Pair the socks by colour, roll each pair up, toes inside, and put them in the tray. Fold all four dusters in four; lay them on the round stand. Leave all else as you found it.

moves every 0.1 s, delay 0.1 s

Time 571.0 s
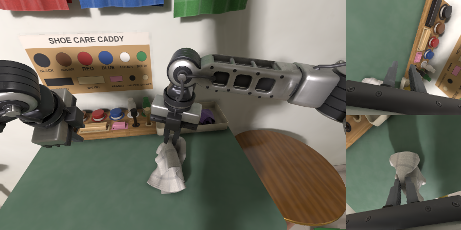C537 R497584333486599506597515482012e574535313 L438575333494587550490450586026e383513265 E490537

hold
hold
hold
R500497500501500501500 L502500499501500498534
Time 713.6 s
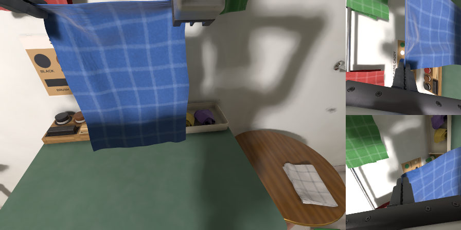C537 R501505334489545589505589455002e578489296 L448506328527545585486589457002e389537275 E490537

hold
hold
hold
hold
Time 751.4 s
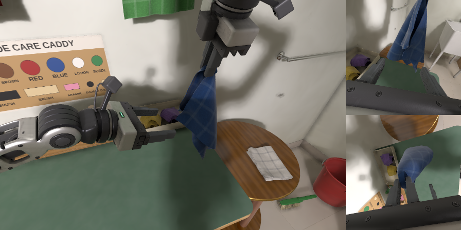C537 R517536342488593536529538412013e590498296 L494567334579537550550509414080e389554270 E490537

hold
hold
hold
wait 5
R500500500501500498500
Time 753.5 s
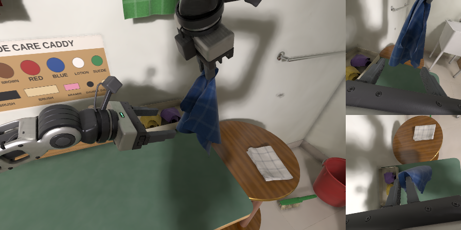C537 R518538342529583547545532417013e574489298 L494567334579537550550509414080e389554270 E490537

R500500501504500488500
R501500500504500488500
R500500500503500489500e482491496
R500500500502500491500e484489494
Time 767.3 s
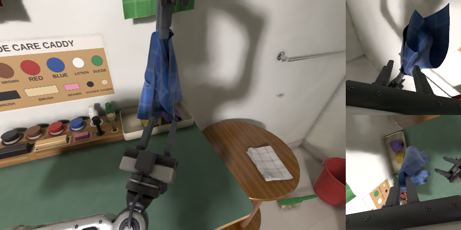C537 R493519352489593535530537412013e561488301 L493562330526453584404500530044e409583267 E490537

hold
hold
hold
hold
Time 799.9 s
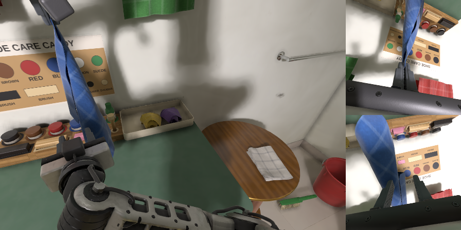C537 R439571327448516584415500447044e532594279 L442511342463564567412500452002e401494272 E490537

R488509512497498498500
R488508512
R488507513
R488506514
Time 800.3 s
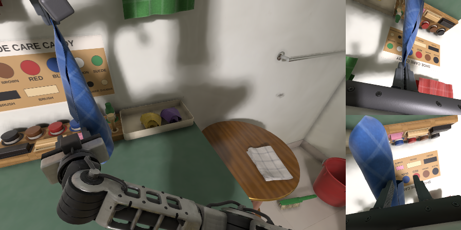C537 R434574332447519582416500446044e530592281 L442511342463564567412500452002e401494272 E490537

R488505514
R490504515
R496502516
R503501516
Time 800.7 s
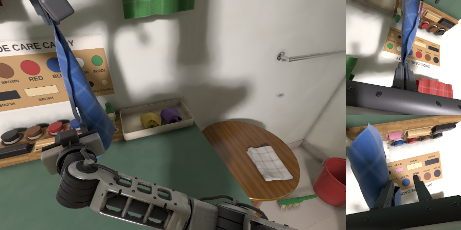C537 R429576339447519583416500446044e526589283 L442511342463564567412500452002e401494272 E490537

R510501513e510498509
R513500509
R512499506
R509499504
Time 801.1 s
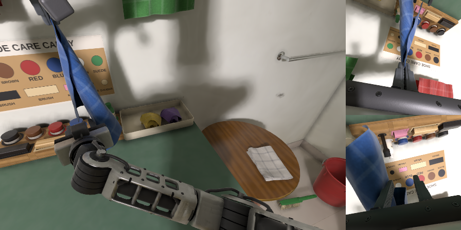C537 R433576343447519582416500446044e529589285 L442511342463564567412500452002e401494272 E490537

R505500502
hold
R500500500
hold
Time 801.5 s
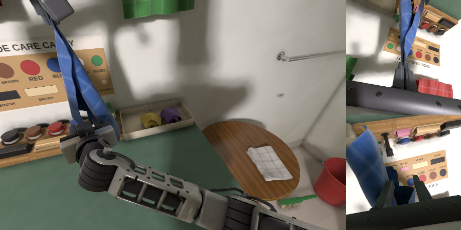C537 R435576344447519582416500446044e532590286 L442511342463564567412500452002e401494272 E490537

hold
hold
hold
hold
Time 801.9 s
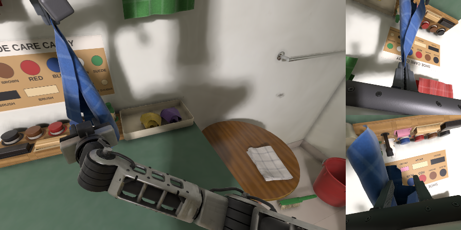C537 R435576344447519582416500446044e532589286 L442511342463564567412500452002e401494272 E490537

hold
hold
hold
hold
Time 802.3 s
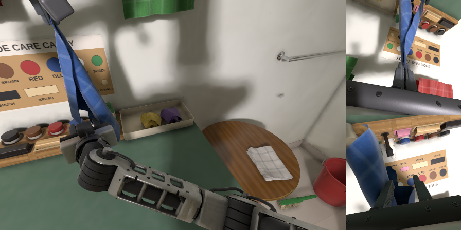C537 R435576344447519582416500446044e532589286 L442511342463564567412500452002e401494272 E490537

hold
hold
hold
hold
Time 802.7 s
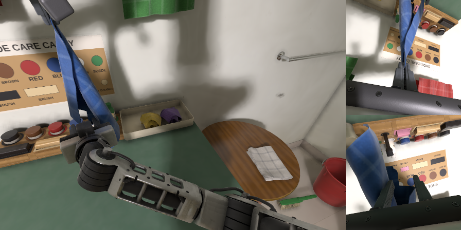C537 R435576344447519582416500446044e531589286 L442511342463564567412500452002e401494272 E490537

hold
hold
hold
hold
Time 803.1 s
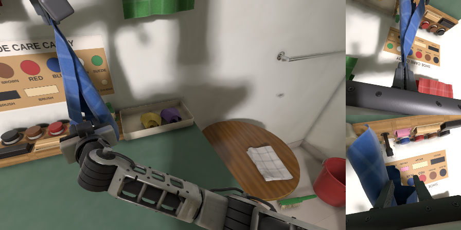C537 R435576344447519582416500446044e531589286 L442511342463564567412500452002e401494272 E490537

hold
hold
hold
hold
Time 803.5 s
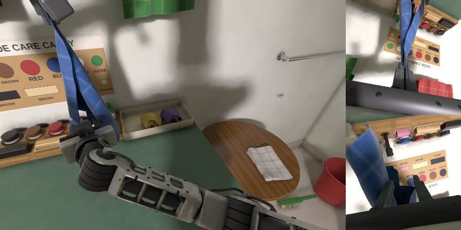C537 R435576344447519582416500446044e531589286 L442511342463564567412500452002e401494272 E490537

hold
hold
hold
hold
hold
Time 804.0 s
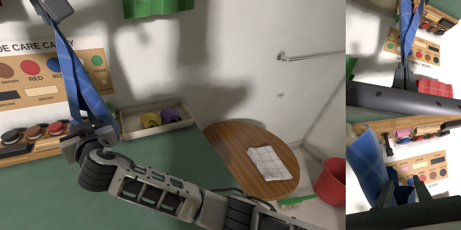C537 R435576344447519582416500446044e532589286 L442511342463564567412500452002e401494272 E490537

hold
hold
hold
hold
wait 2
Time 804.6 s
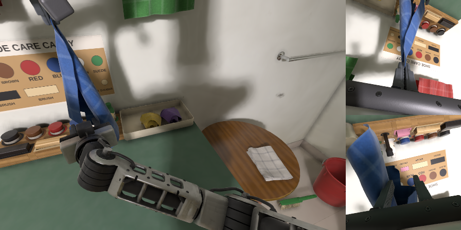C537 R435576344447519582416500446044e532589286 L442511342463564567412500452002e401494272 E490537

hold
hold
hold
hold
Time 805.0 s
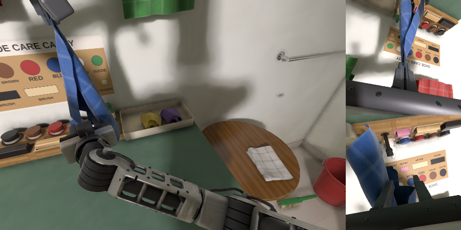C537 R435576344447519582416500446044e532589286 L442511342463564567412500452002e401494272 E490537

hold
hold
R499498499501499500500
R498496497502498501500
R497492496502497502500
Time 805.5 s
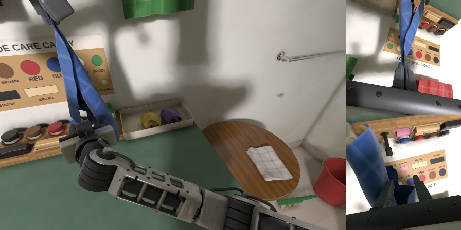C537 R435575344446518582417500445044e532589286 L442511342463564567412500452002e401494272 E490537

R496489496503497503500
R497487498504497503500
R498487499504496502500
R500488500503497502500
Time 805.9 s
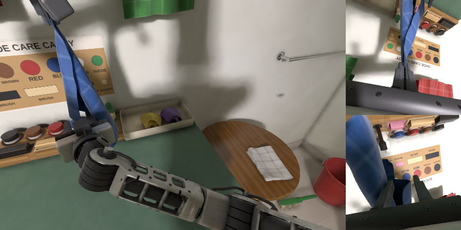C537 R434570342441511580420500440044e533589287 L442511342463564567412500452002e401494272 E490537

R500491500502498502500
R499495500
hold
hold
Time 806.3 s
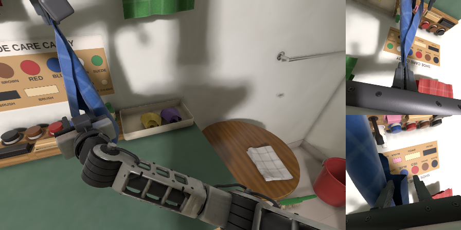C537 R433567342439509579421500439044e533589287 L442511342463564567412500452002e401494272 E490537

hold
R500500500
hold
hold
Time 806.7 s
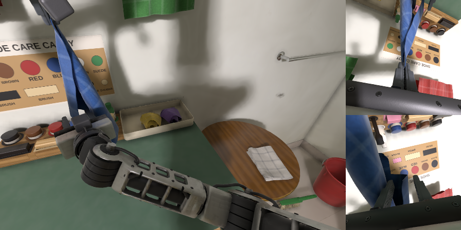C537 R433567342439509579421500439044e533589287 L442511342463564567412500452002e401494272 E490537

hold
hold
hold
hold
R500500500500500500493
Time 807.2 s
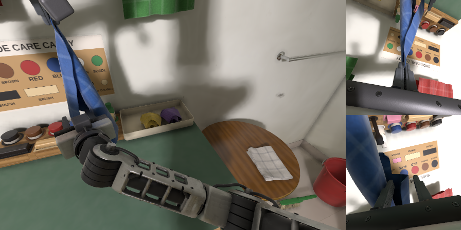C537 R433567342439509579421500439044e533589287 L442511342463564567412500452002e401494272 E490537

hold
R500500500500500500493
hold
R500500500500500500493
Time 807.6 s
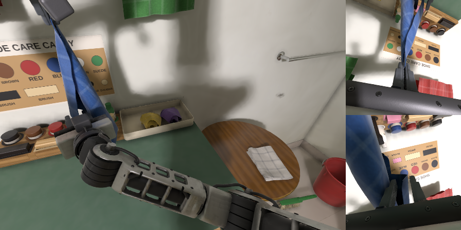C537 R433567342439509579421500439030e533589287 L442511342463564567412500452002e401494272 E490537

hold
R500500500500500500493
hold
R500500500500500500494
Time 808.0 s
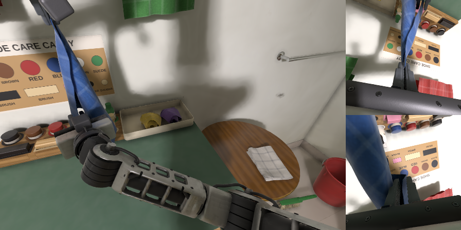C537 R433567342439509579421500439016e533589287 L442511342463564567412500452002e401494272 E490537

hold
R500500500500500500497
hold
R500500500500500500497
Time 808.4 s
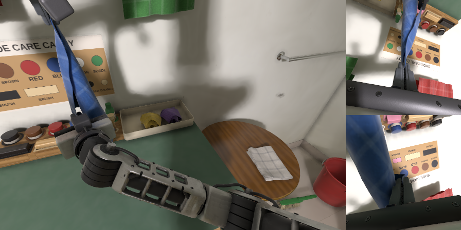C537 R433568342439509579421500439004e533589287 L442511342463564567412500452002e401494272 E490537

hold
hold
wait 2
R500500500500500500504
hold
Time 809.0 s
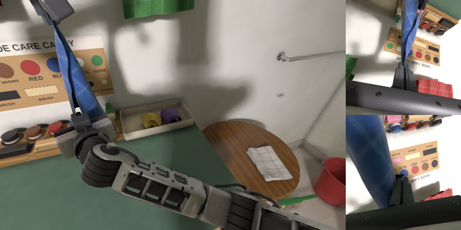C537 R433568342439509579421500439002e533589287 L442511342463564567412500452002e401494272 E490537

hold
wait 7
R503498495500499499500
R507497489500499497500 L500499500500499499500
R512496483500499495500 L500499500499499498500
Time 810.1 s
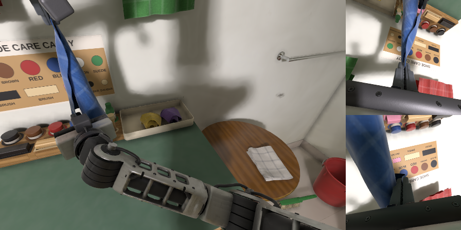C537 R435567340439510578421501438002e535589288 L442510342463565567413501451002e401494272 E490537

R516495478501498494500e514501503 L499499500499499497500
R518494475501498494500e515501504 L499500500500499496500
R520493475501498493500 L500500500500498496500
R521492476500497492500 L500499500499498496500
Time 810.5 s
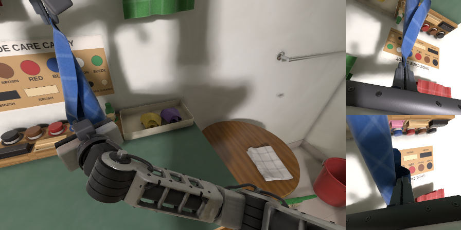C537 R442564330437515577424509436002e541590289 L442510342465567566414505449002e401494272 E490537

R522491477500497491500 L500499500499498496500
R521490481501497490500 L499500499500498494500
R520490485501497489500 L499500499500497492500
R520491490501496488500 L500500499499496490500
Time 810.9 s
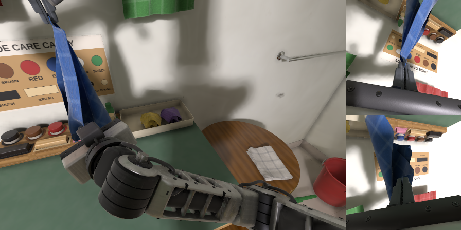C537 R451561322437522574428519433002e544589290 L442510341469570564416511447002e400495272 E490537

R520493494501496488500 L501500498499495489500
R520494497501496489500 L501500497499494488500
R520493498501497489500 L501499496499495487500
R522493499501497488500e512484515 L501499495499495487500
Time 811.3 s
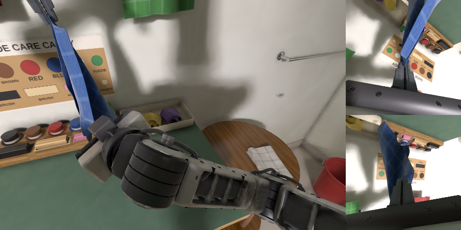C537 R459557319437532571437531429002e548585295 L442510340476576561423524440002e399496272 E490537

R523493501501496488500 L501500495499495488500
R523493503501496489500 L501500495498494488500
R523492504501496489500 L501500494498494488500
R522492505501496488500 L501500494499495488500e494502495
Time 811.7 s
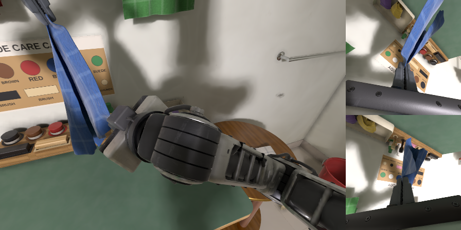C537 R469554320440542568447542426002e554578301 L442510338486581557434536434002e397498271 E490537

R521492506501497488500 L502500494499495488500e493502494
R519491507501497489500 L502499494499495487500
R518490508500496489500 L502500494499495487500
R516490508500496489500 L502501495499495488500
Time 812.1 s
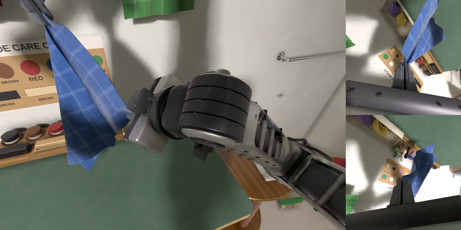C537 R478551322444551565460552424002e559571305 L443510335498583555447546429002e394499269 E490537

R515489508501497489500e512476512 L502501495498494488500
R515488508501497489500e517469513 L502501495498494488500
R516488508501497489500e517467510 L502501494499495487500
R515487508501497490500e519468508 L502502494499495487500
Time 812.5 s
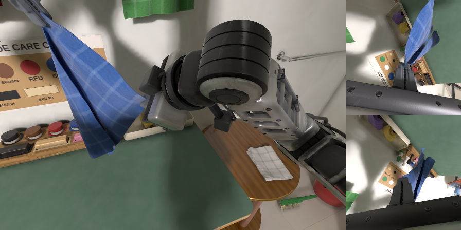C537 R485545326450560563473558423002e564560310 L444510333508584554462552424002e391502267 E490537

R515486508501496490500e518467505 L502503494499495488500
R515485508501496489500e516467504 L503502494499495488500
R514485508501496490500e515466501 L503502493498495488500
R513485507501497490500e513467500 L502504493498495488500
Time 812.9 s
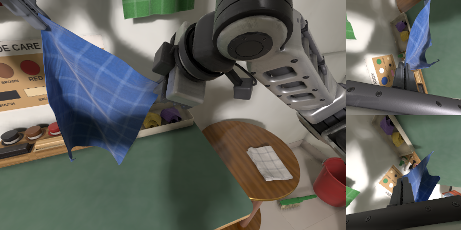C537 R493539329457567561488562423002e573542313 L445511330521582553481557420002e386506264 E490537

R513485507501497490500e511470499 L503503494499495487500
R513484507501497489500e510470498 L503503493499494487500e495507495
R512484506500496489500e509469497 L503504492498494488500e491508490
R511484506500496490500e509470495 L503504492499495488500
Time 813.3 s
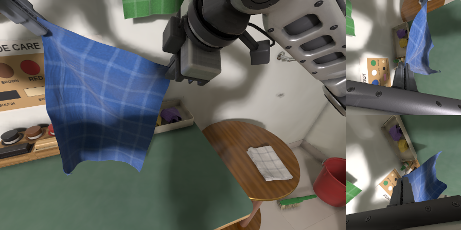C537 R498532332465573559502564423002e578529312 L446513327532578553498557418002e382510260 E490537

R509484506501497490500e505471495 L504505491499495487500
R508484507501497490500e503473495 L505507490499495487500
R507484507501497490500e502473494 L505508489499495488500
R506484507501497491500e501474493 L506509489499495488500
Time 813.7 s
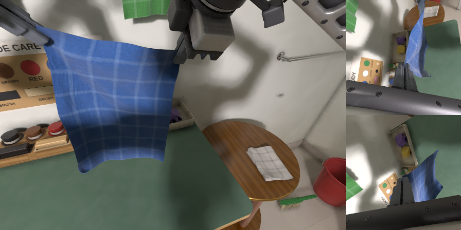C537 R502525335474577559516563424002e580517309 L448516323542572555515554417002e377515255 E490537

R505484506501497492500e500476493 L506508489498496489500
R503487505501497493500e499480494 L504507491499497491500
R502491504501498495500e498487496 L503505493499497494500
R501496502e499494498
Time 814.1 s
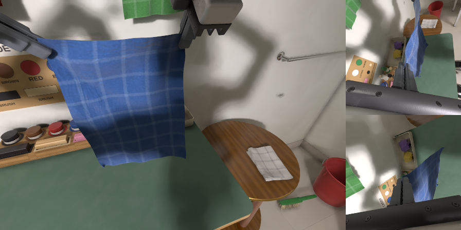C537 R503519337480578559525562426002e579508307 L450519319548567557527550418002e374518250 E490537

L501501499500500499500
R501500500500500500500
hold
hold
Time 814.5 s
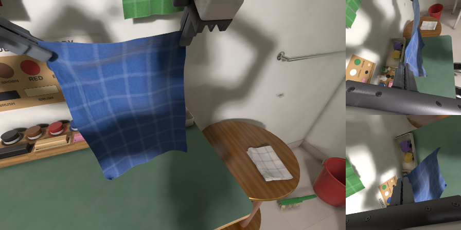C537 R504519338480579559526562426002e579508307 L451519318549567557527550418002e374519250 E490537

hold
hold
hold
hold
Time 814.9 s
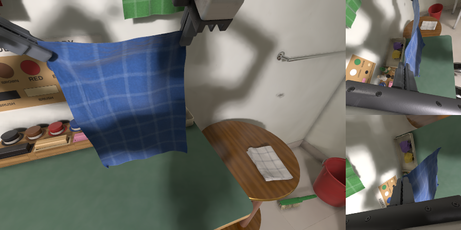C537 R504519338480579559525562426002e579508307 L451519318549567557527550418002e374519250 E490537

hold
hold
hold
hold
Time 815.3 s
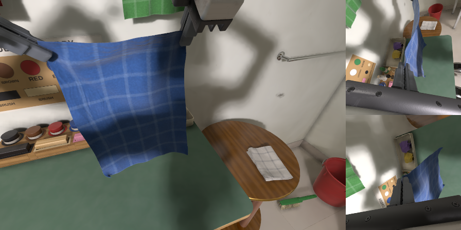C537 R504519338480579559525562426002e579508307 L451519318549567557527550418002e374519250 E490537

hold
hold
hold
hold
